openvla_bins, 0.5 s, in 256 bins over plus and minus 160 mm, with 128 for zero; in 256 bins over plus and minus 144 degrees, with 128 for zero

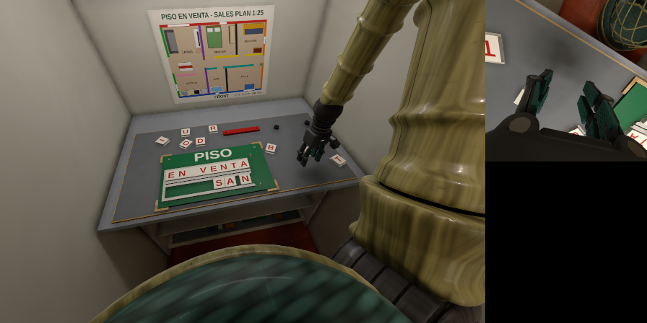R 273 -16 774, 0 67 74, -92 29 -26, 57. Head -25 48. Camera 648, 0 -67 -74

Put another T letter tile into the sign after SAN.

223 116 157 128 124 124 129 128 128
